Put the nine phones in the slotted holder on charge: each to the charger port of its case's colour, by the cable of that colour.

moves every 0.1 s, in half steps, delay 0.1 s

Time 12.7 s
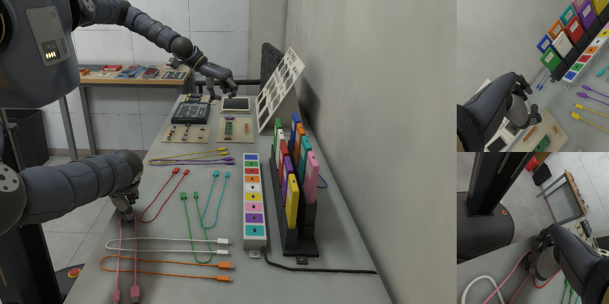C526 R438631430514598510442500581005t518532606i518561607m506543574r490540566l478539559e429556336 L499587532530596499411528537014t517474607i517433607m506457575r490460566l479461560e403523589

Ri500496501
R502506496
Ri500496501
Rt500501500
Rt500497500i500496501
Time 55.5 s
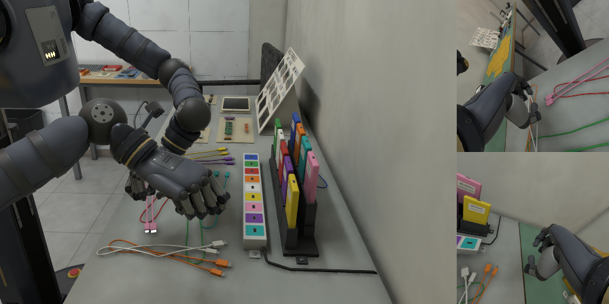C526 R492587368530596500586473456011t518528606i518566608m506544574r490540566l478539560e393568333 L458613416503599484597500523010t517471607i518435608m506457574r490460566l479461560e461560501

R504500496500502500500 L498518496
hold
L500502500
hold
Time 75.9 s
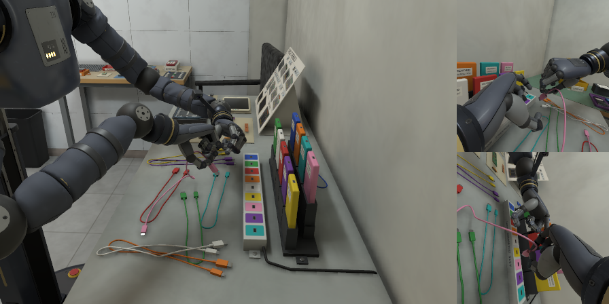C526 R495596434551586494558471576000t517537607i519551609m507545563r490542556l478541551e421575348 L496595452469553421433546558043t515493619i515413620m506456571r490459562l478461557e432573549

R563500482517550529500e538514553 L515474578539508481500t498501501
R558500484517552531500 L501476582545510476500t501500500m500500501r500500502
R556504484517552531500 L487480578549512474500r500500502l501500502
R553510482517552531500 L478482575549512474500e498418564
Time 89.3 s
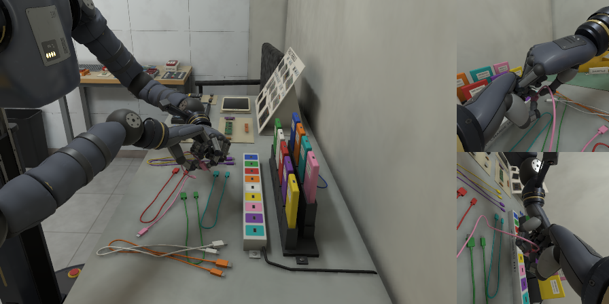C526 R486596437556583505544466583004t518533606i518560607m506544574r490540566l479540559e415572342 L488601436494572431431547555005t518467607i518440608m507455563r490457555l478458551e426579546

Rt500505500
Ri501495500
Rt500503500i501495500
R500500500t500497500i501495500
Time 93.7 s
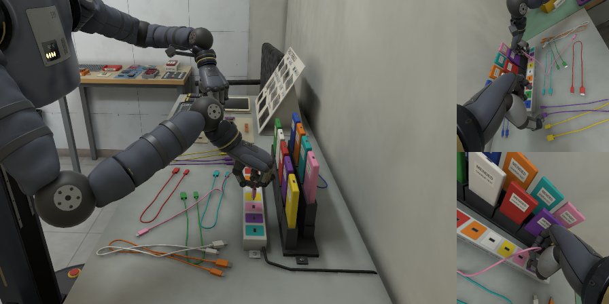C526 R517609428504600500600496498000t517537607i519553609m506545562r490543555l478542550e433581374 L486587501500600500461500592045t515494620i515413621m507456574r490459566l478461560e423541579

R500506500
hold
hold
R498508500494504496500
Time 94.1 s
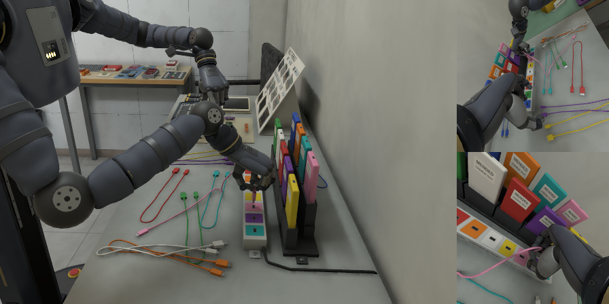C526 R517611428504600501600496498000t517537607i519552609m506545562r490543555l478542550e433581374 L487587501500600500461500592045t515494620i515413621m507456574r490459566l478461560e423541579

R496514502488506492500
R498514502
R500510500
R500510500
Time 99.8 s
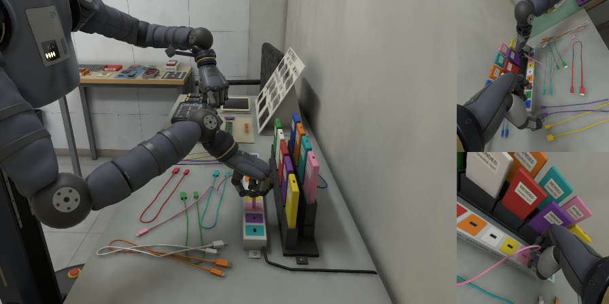C526 R517615428508600495600492496000t516538606i519552608m506545563r490543555l478542550e431583376 L486587501500600500461500592045t515494620i515413621m507456574r490459566l478461560e423541579

R498526498
R498526498
L504502500500500500500
hold
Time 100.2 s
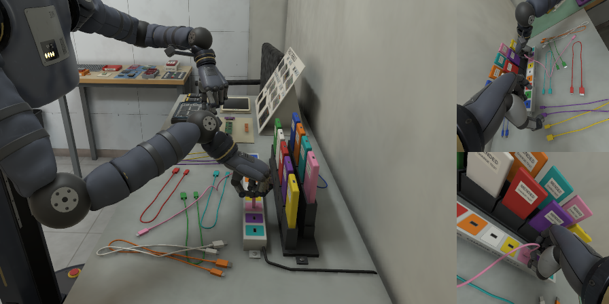C526 R517615428509600495600491496000t516538606i519552608m506545563r490543555l478542550e431583376 L486586501500600500461500592045t515494620i515413621m507456574r490459566l478461560e423541579

hold
R498524494
R498524490
R496528490
R496530492
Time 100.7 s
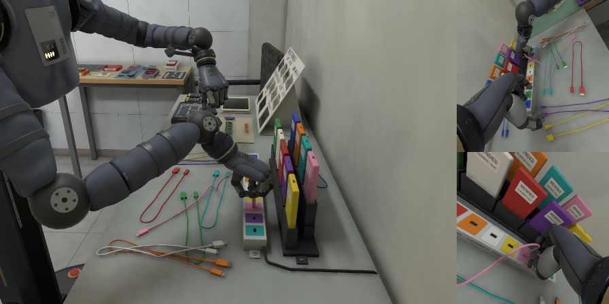C526 R517616428509600496600491496000t516538606i519552608m506545563r490543555l478542550e430583375 L486587501500600500461500592045t515494620i515413621m507456574r490459566l478461560e423541579

R496534492
R498530494
hold
R496530496
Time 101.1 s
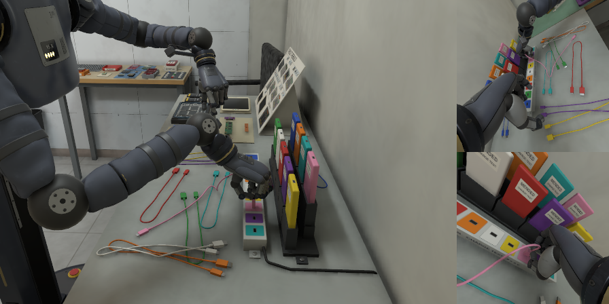C526 R517617427509600496599491496000t516538606i519553608m506545563r490543555l478542550e430583375 L486586501500600500461500592045t515494620i515413621m507456574r490459566l478461560e423541579

hold
hold
R496526496t505522485i505479484m500500501r500500501l500499501
R496522496t503512493i502490493m500500502r500499502l501498503
Rt502498499i499505499m500500506r500498506l501498506
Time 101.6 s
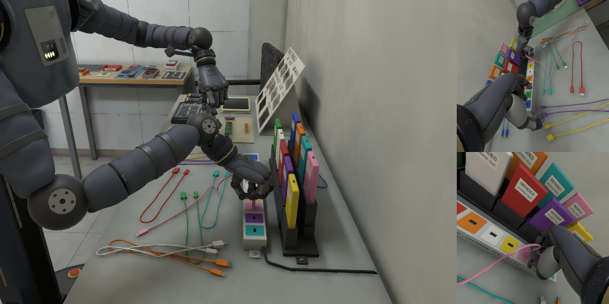C526 R517617427509600496600491496000t516538606i519553608m506545563r490543556l478542551e430583375 L486587501500600500461500592045t515494620i515413621m507456574r490459566l478461560e423541579

R496520496t502493501i499510500m500499506r500498509
R498516496t502492502i498510502m500500506l500499503
R498508498t502491504i498510504m500501504r500499505l500500502
R498494498t502491505i499503501m500500502r500500502l500500502e504494494
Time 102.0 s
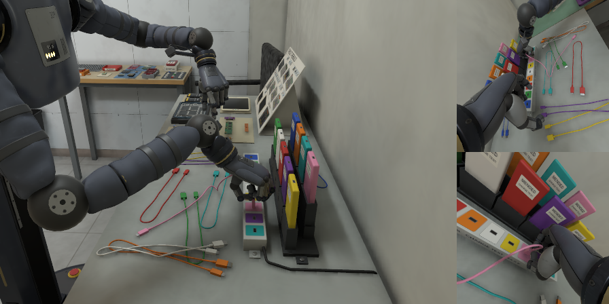C526 R517618427508600495600492496003t517535603i518562608m506544570r490541565l478540556e430583375 L486587501500600500461500592045t515494620i515413621m507456574r490459566l478461560e423541579

R498482496t501494504i500499500m500500502e506492490
R498462490t499500500l500500502
R490454488t499503499
R483446485m500499501
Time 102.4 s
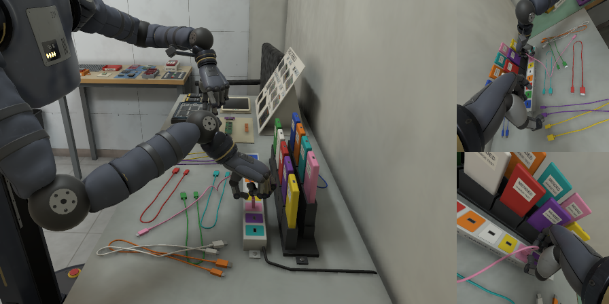C526 R516613425507600495600492496010t518529607i518563608m506545573r490541566l478540559e431582373 L487587501500600500461500592045t515494620i515413621m507456574r490459566l478461560e423541579

R475444481l501499501
R453448478m500499501
R427458476
R401472475e450508454
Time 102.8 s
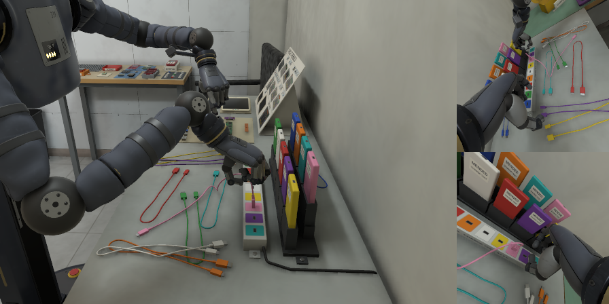C526 R508601421508600495600492496007t517531606i518563608m506543574r490541566l479539560e427582367 L487587501500600500461500592045t515494620i515413621m507456574r490459566l478461560e423541579

R385482474500502500500
R379498476500516502500
R381512482502530504500
R392520488504544504500
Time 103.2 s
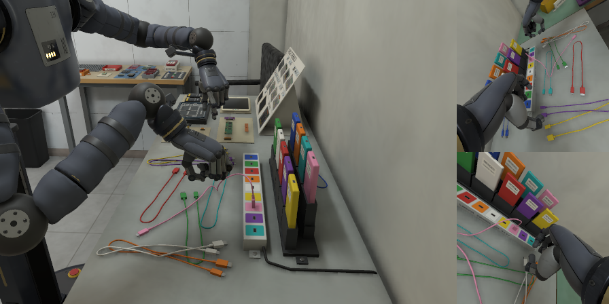C526 R484599416507600495599492488006t517531606i518563608m506543574r490541566l479539560e412586360 L487587501500600500461500592045t515494620i515413621m507456574r490459566l478461560e423541579

R402524489504554504500e437530530
R410530493506560506500e437530544
R416538497506558506500e414534563
R424546492504548504500e392528564
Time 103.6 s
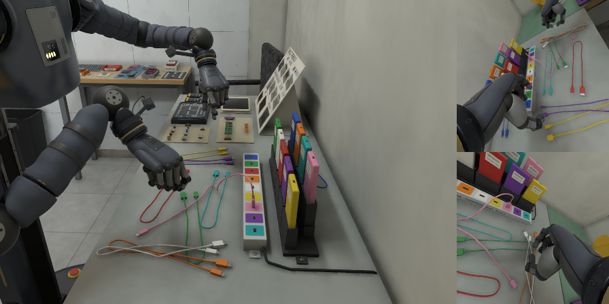C526 R464604414503600498587496451006t517531606i518563608m506543574r490541566l479539560e396592369 L487587501500600500461500592045t515494620i515413621m507456574r490459566l478461560e423541579

R433550484502536504500e386514550
R453546484500524502500e405504537
R474540489500516502500e431498530
R488530494e457498525
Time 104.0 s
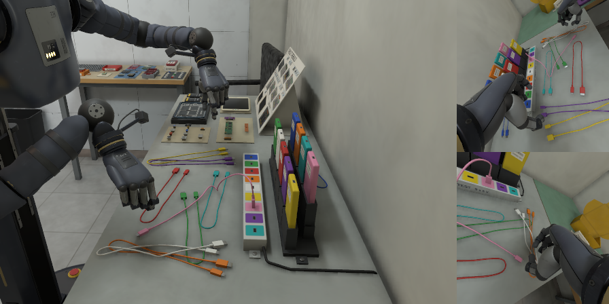C526 R452613412501600499573499432006t517531606i518563608m506543574r490541566l479539560e376594378 L486587501500600500461500592045t515494620i515413621m507456574r490459566l478461560e423541579

R496518498500504500500e473498519
R498508500
hold
hold
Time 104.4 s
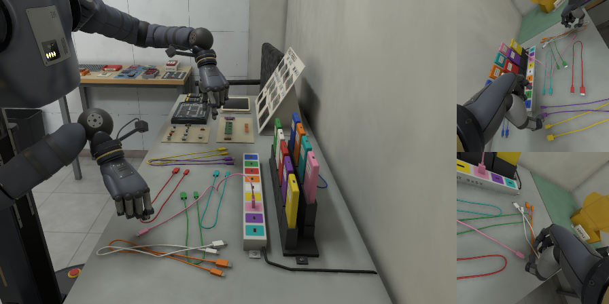C526 R451617411500600499571499430006t517531606i518563608m506543574r490541566l479539560e373593380 L487587501500600500461500592045t515494620i515413621m507456574r490459566l478461560e423541579

hold
Le502486504
Le506470508
Le508462510
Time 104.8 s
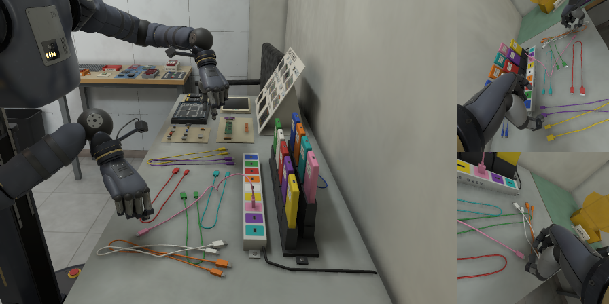C526 R451617411501600499571499430006t517531606i518563608m506543574r490541566l479539560e373593380 L487587501500600500461500592045t515494620i515413621m507456574r490459566l478461560e423538580

Le508464508
Le508460508
Le508462506
Le508466504
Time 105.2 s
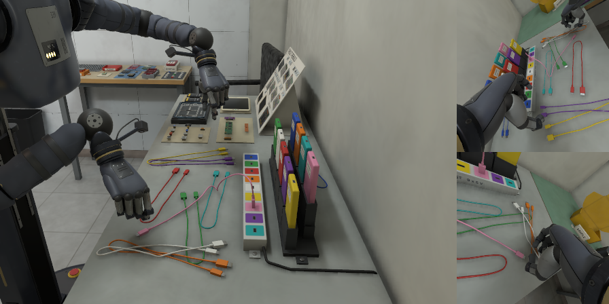C526 R451617411501600499571499430006t517531606i518563608m506543574r490541566l479539560e373594380 L487587501500600500461500592045t515494620i515413621m507456574r490459566l478461560e425530581

Le508470502
Le508468502
Le510468500
Le510466500
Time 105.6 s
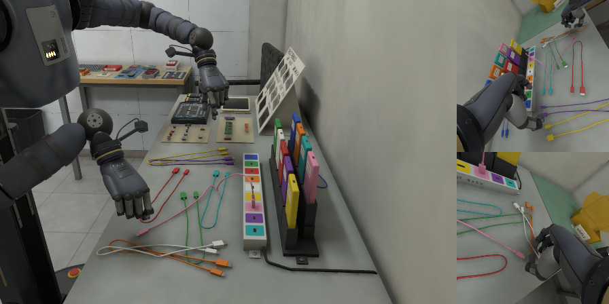C526 R451617411501600499571499430006t517531606i518563608m506543574r490541566l479539560e373593380 L487587501500600500461500592045t515494620i515413621m507456574r490459566l478461560e427523582

Le508470500
Le508468500
Le510468498
Le512468498
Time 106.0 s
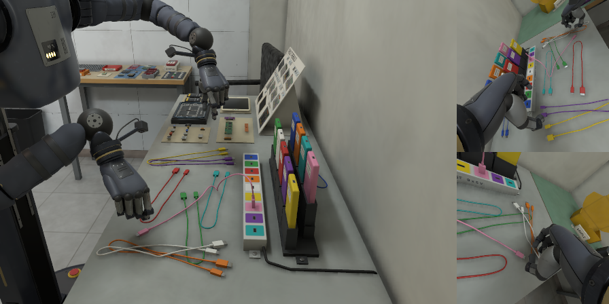C526 R451617411501600499571499430006t517531606i518563608m506543574r490541566l479539560e373594380 L487587501500600500461500592045t515494620i515413621m507456574r490459566l478461560e429516581

hold
hold
hold
R500514500500504500500
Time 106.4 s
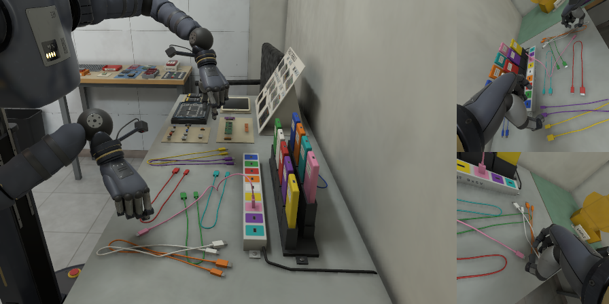C526 R451617411500600499571499430006t517531606i518563608m506543574r490541566l479539560e373594380 L487587501500600500461500592045t515494620i515413621m507456574r490459566l478461560e430514581

R500530500500506500500
R498546500502506502500
R498552500502506502500
R500548500500504500500
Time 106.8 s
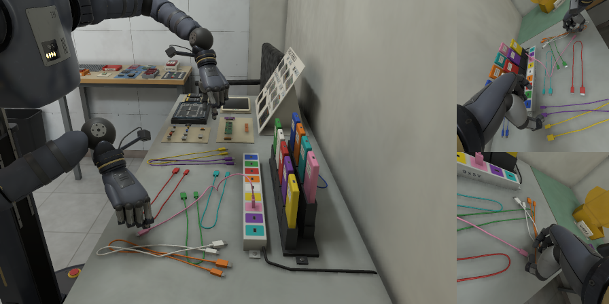C526 R450625411499600500568501427006t517531606i518563608m506543574r490541566l479539560e370593381 L487587501500600500461500592045t515494620i515413621m507456574r490459566l478461560e430514581

R500538500
R500524500
R500516498
hold
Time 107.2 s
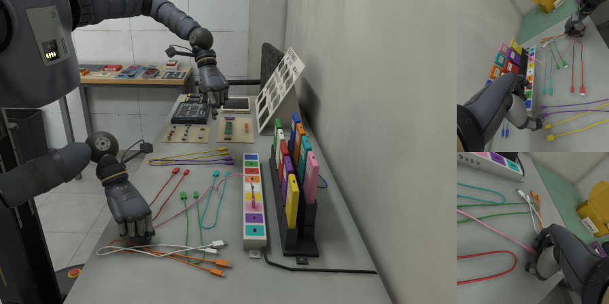C526 R451631411500600500568500426006t517531606i518562607m506543574r490541566l479539560e369593381 L487587501500600500461500592045t515494620i515413621m507456574r490459566l478461560e430514581

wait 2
R498504500t500504500i500496501 Lt500495494i500509487
Lt501487487i501512487
Rt500504500 Li501510490
Ri500495500 Lt501491492i501509497
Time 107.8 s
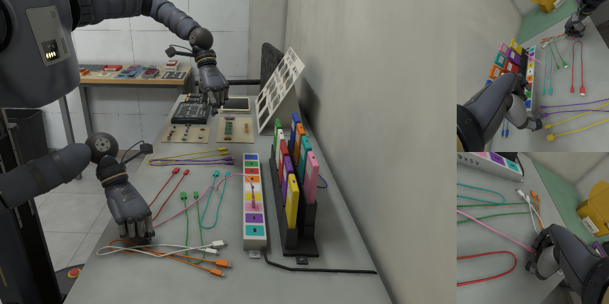C526 R451631411501600500568500426002t517534606i518560608m506543574r490541566l479539560e369593380 L487587501500600500461500592030t516484611i516423609m507456574r490459566l478461560e430514581

Rt501504497i501495497m500500499r500500499l500500499 Lt501493497i501506499
Rt501510493i502489493m500500497r500500497l500500497 Lt501497499i501505500
Rt502516490i503485490 Lt500499500i500503500
Rm500500497r500500497l501500497 Lt500500501
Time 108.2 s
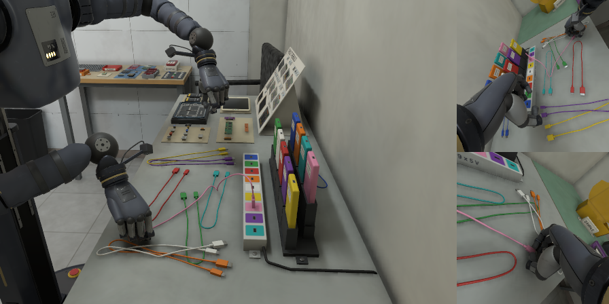C526 R451631411500600500568500426001t518535605i518558607m506543572r490540564l479539558e369593380 L487587501500600500461500592019t517477606i517431608m507456574r490459566l478461560e430514581

Rt502517491i503484491m500500497r500500497l501501497 Lt500497500
Rm500500497 Lt500498500
Rm500500497r500500497l500500498 Lt500496498i501505498m500500499r500500499l500500499
Rm500500497l500500498 Lt500498500i500501500m499500500r500501500l501500500
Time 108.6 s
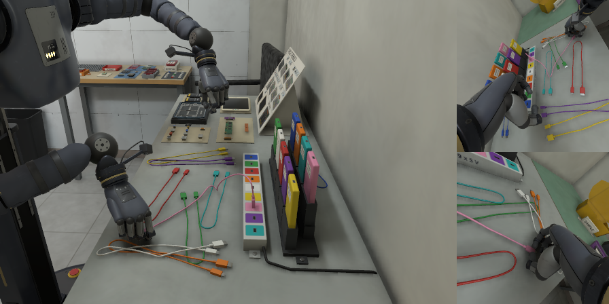C526 R451631411500600500568500426000t518535606i520558607m506543568r491540561l479540555e369593380 L486587501500600500461500592016t517475606i517432608m507456574r490459566l478461560e430514581

R500500502m500500497r499500497l500500498 L498500496500500498500t501496499i501504499m500500499r500500499l501500499e504494500
R500494502e506500498 L498498490t500500501i499498501m500500501r500500501l501500500
R500484502m500501498r500501498l500501498e506504498 L495494484500500496500
R500472500e506504500 L495494480498498494500
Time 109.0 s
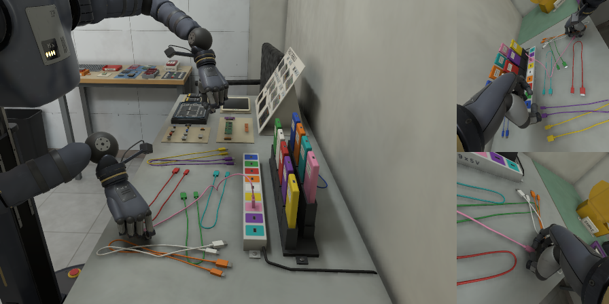C526 R451631411500600500568500427000t518536606i519558608m507543565r490540558l479540553e370593380 L486587500501600500461500592012t517472606i517435607m506456574r490460566l479461559e430514581

R500462500500496500500e506502498 L493492476498498490500i500499500
R500454500500490500500i503483489m500501498r499501499l500501499e508500492 L491492472498498490500
R506450504500478500500e515500481 L491492470498498488500
R516452511502462500500 L493492472498498488500
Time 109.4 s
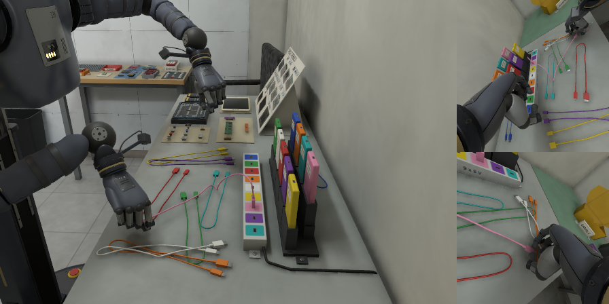C526 R451622412500600500572500430001t517535606i518558608m506545563r490542557l478541551e372593378 L485585494508600498460505591014t517473607i517433608m506456575r490460566l479461559e431513580

R533454521502450500500r500502499 L491494472498498486500
R551454532502442500500 L491492474498498486500
R561456538504438498500 L491492474498498486500e506502498
R563460534506436498500 L493492474498498486500
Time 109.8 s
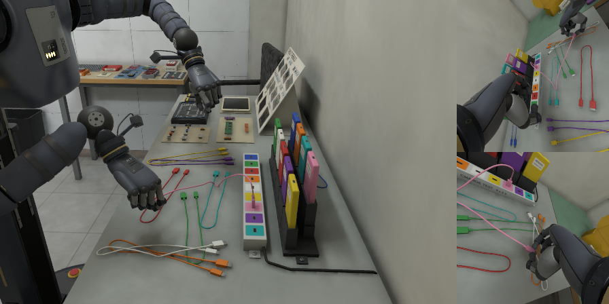C526 R459612417500600501592500462001t518535606i518558608m507545562r490543556l478542551e384593372 L484583489518598497459510591014t517473607i517433608m506456575r490460566l479461559e432514580

R555466524508436498500e566482446 L493494474498498486500
R541470515512436498500e552472430 L493494474498498486500
R520476511514434498500 L497494474497498484500
R502484510516434497500 L503494474497498484500
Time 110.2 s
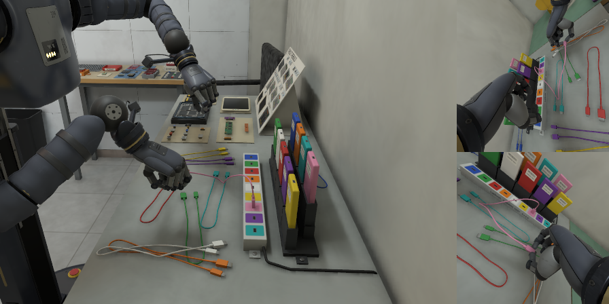C526 R469605422500600507600500508001t518535606i518558608m507545562r490543556l478542551e396588359 L483582483528596496459516590014t517473607i517433608m506456575r490460566l479461559e433517579

R486490514520436497500 L507496476498498486500
R473494521524438497500 L509498476498498486500
R477498529530440499500 L509498474498498486500
R497500536534442503500 L509498474498498486500
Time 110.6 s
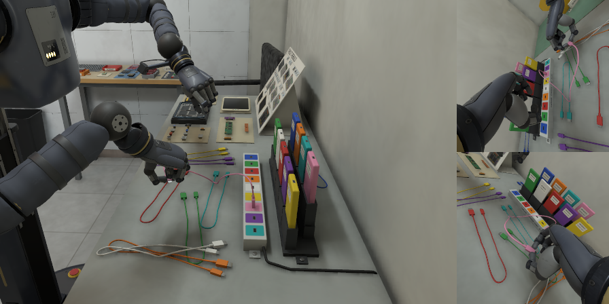C526 R465603427496598520585493552001t518535606i518558608m507545562r490543556l478542551e397579345 L485581478538592494460522589014t517473607i517433608m506456575r490460566l479461559e436522577

R521498543540448505500 L509500472498498488500
R540498549546456508500 L507502472498498488500
R548500552552466512500e549520542 L503502472498498486500
R552500556559476518500 L499504472498498486500
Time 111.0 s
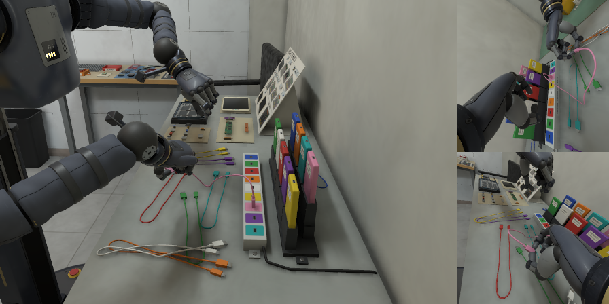C526 R470602437481588544562476575001t518535606i518558608m507545562r490543556l478542551e408578347 L486581472546588494461527588014t517473607i517433608m506456575r490460566l479461559e440528573

R550500558561488522500 L495506472498498488500
R552500560559498526500 L489510472498500488500
R548502558553506526500 L487512476498500490500
R542502553543510525500 L485512482498498492500
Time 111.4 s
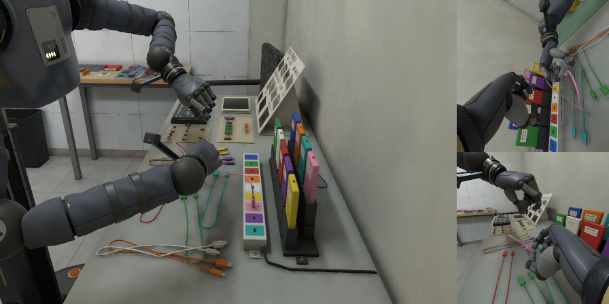C526 R480601451464557574562456565001t518535606i518558608m507545562r490543556l478542551e415587365 L485582466554584492463532587014t517473607i517433608m506456575r490460566l479461559e443535569

R531502543531510521500 L488508486500498494500e508518488
R523500533521510515500 L494506488500500496500e508510490
R517500519512506510500 L500504492500500496500e504508494
R506500508 Le502504498
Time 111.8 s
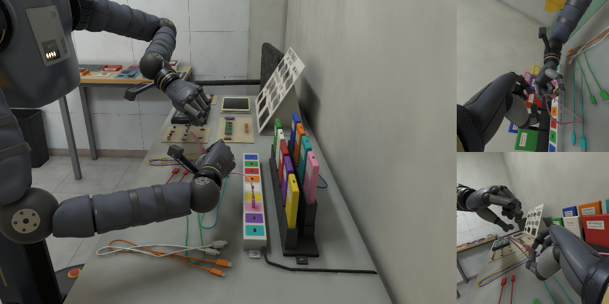C526 R487600460463535586573453550001t518535606i518558608m507545562r490543556l478542551e416590376 L484584463557582492463534586014t517473607i517433608m506456575r490460566l479461559e444538567

hold
R500500500500502500500
R500500500
hold
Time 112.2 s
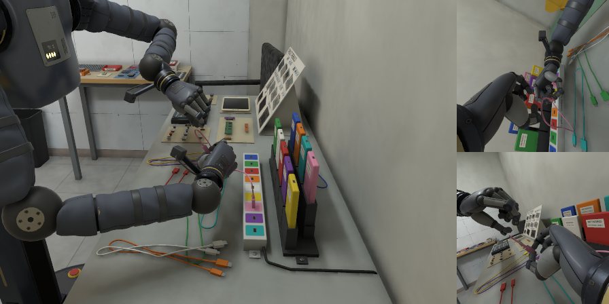C526 R487600460464534587573453549001t518535606i518558608m507545562r490543556l478542551e416590377 L484584463558581492463534586014t517473607i517433608m506456575r490460566l479461559e444538567

hold
hold
hold
hold
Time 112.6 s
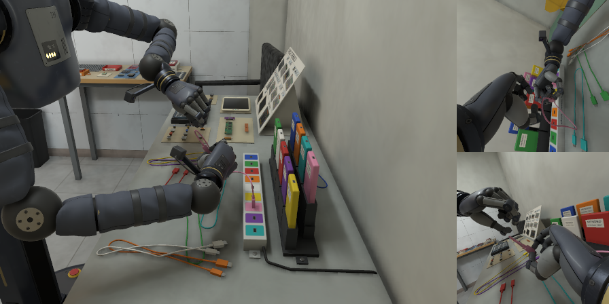C526 R487600460464534587573453549001t518535606i518558608m507545562r490543556l478542551e416590377 L484584463558581492463534586014t517473607i517433608m506456575r490460566l479461559e444538567

hold
hold
hold
L506514498496500502500t501495500i501505500
